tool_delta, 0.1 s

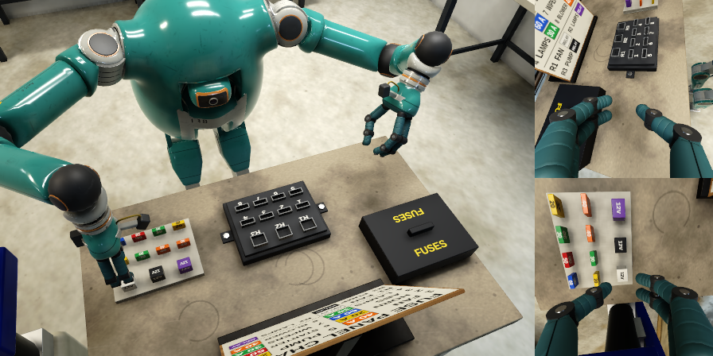R -275 708 329, 3 100 -7, 35 -8 -93, 32, tips 0 -25 145, 12 24 147, -12 24 147. L 259 661 613, -42 78 -45, -43 27 86, 32, tips 0 25 145, 12 -24 147, -12 -24 147. Base. Camera 814, 1 79 61, 100 -1 0

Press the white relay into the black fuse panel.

R500500519500500500501t500500500i500500500m500500500 L500500500500500500501t500500500i500500500m500500500 B500500500
